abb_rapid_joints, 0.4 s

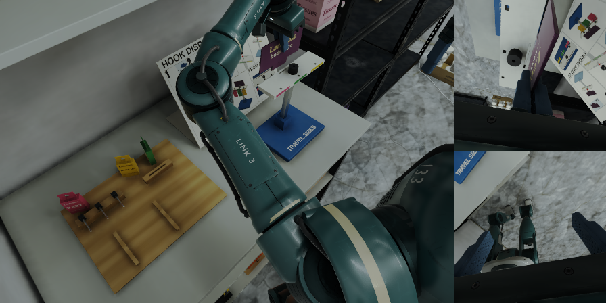R joints 143 53 -112 114 -54 98 -123, 351 -224 376, 0 0 -100, 0 -100 0, 110. L joints 102 18 -82 63 -79 88 -17, 586 54 321, 13 -29 -95, 89 45 -2, 2. Torso joints 448. Base. Camera 3 365 756, 56 -15 -81, -28 -96 -2
T_ROB_R: MoveAbsJ [142.8,52.7,-111.8,113.6,-53.6,98.1,-122.6], vmax, fine, tool0;
T_ROB_R: g_MoveTo 110.0;
T_ROB_L: MoveAbsJ [102.0,18.3,-82.3,62.5,-78.6,88.0,-16.8], vmax, fine, tool0;
T_ROB_L: g_MoveTo 2.3;
Set_torso [448.0];
Set_base [0.0,0.0,0.0];

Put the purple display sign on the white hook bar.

T_ROB_L: MoveAbsJ [102.3,15.8,-83.0,60.4,-79.1,88.5,-16.6], vmax, fine, tool0;
T_ROB_L: g_MoveTo 0.4;
Set_base [0.0,-0.1,0.0];
